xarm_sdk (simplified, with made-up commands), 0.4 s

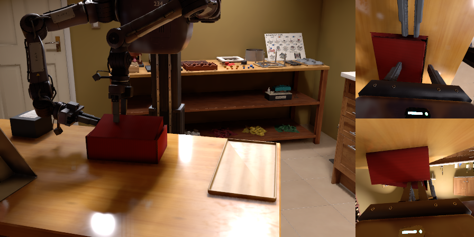R 435 -135 1009, -2 97 -23, -100 -2 1, 16. L 414 -47 1024, 15 0 -99, -99 -2 -15, 70. Base. Camera 1645 436 1445, -93 -20 -31, -21 98 0
right.set_servo_cartesian([435.4, -134.6, 1008.9, 178.2, 76.9, -90.4])
right.set_gripper_position(124)
left.set_servo_cartesian([414.3, -47.4, 1024.2, -171.5, 0.0, -88.8])
left.set_gripper_position(542)
base.move(0.0, 0.0, 0.0)

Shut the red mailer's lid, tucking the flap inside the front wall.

right.set_servo_cartesian([386.2, -210.6, 1045.5, 103.9, 67.9, -179.1])
right.set_gripper_position(356)
left.set_servo_cartesian([410.2, -49.4, 1007.1, -180.1, 0.2, -88.8])
left.set_gripper_position(540)
base.move(-0.3, 0.0, 0.0)
